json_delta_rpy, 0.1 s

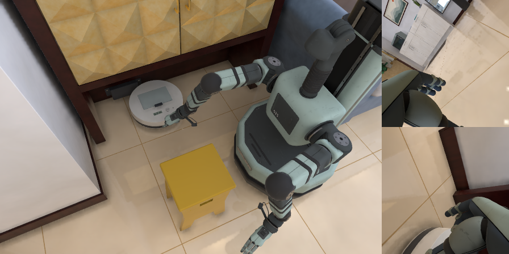R 504 -375 150, 0 -38 -93, 100 0 0, 55, tips 13 -7 104, 13 83 105, 5 37 62, -9 34 56. L 430 355 176, 33 16 -93, -89 -27 -36, 81, tips 13 10 103, 18 -89 104, 3 -89 105, -11 -90 102. Camera 756 441 1431, -23 -49 -84, -91 41 1

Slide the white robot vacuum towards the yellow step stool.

{"right": {"position": {"x": 0.8, "y": -20.0, "z": -2.4}, "rotation": {"roll": -0.5, "pitch": -0.3, "yaw": -0.5}, "grip": 0.62, "index": {"index_x": 0.0, "index_y": -1.4, "index_z": 0.4}}}
